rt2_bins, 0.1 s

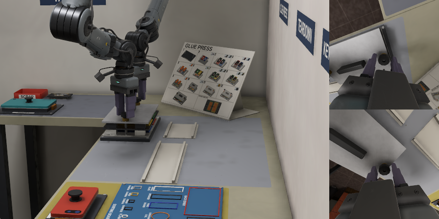R 40 -50 92, 1 0 -100, 74 -67 1, 43. L 43 168 92, -1 0 -100, 49 87 -1, 43. Base. Camera 380 -1779 556, -12 96 -25, 99 12 -1

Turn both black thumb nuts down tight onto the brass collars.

0 128 128 128 128 128 169 139 128 128 128 129 128 168 139 128 128 128
